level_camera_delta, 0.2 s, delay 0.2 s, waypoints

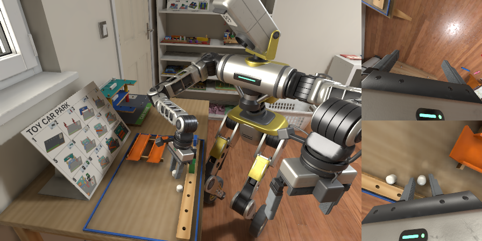R -12 590 601, -19 98 -10, -47 0 88, 35. L 244 372 278, 0 100 0, 99 0 11, 110. Base. Camera 613, 1 51 86, 100 -2 0

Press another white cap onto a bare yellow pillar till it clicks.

R500500500500502500465 L500500500500501500500 B500500500
